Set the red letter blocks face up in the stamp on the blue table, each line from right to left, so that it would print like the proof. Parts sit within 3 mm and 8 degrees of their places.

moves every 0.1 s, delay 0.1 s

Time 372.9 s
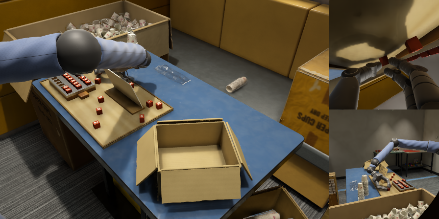C538 R423674550417542538446457428010t500483676i515521678m485510675e444582416

Rt500502499i500497499
Rt500499500i500501500m500501500
Rt500497500i500502500m500502500
Rt500496500i500502500m500504500
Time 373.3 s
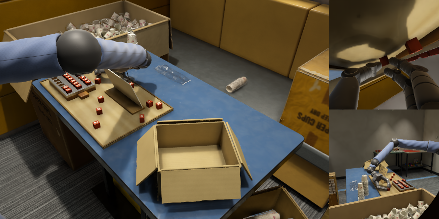C538 R424675549417542538445457428011t500483676i515522678m485510675e444582416

hold
Rt500498500m500504500
Rt500498501i500499500m500506502
R499497499i500498500m500506502
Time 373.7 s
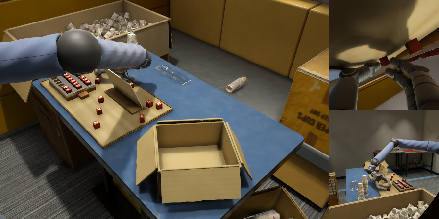C538 R424675549417542538445457428018t500479676i515524678m485514675e444582416

R499493499t500498501m500506502
R499489499t500499500
R499484498
R499481498
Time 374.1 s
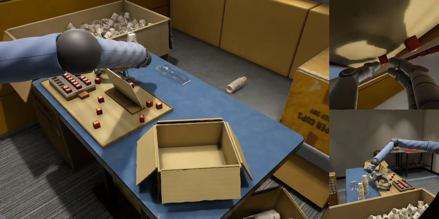C538 R424673550417542538445457428022t500477677i515522678m485521678e444581415

R498485499
hold
hold
hold
